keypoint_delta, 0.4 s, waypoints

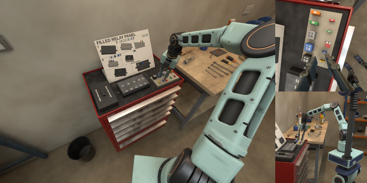R 178 530 606, -9 98 16, 82 16 -54, 28. Camera 609, 0 76 65, 100 0 0

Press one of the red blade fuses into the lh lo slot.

R509502515519507494501500472
